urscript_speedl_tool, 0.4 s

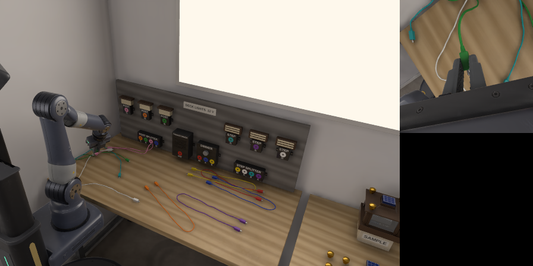R -509 873 1334, -33 88 34, 71 0 70, 12. Base. Camera 1037, 2 49 87, 100 -4 0

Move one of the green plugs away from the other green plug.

speedl(in_tool([-0.043, 0.003, 0.041, -0.03, 0.00, 0.06]), a=5)
rq_move(254)
set_base([0.000, 0.000, 0.000])
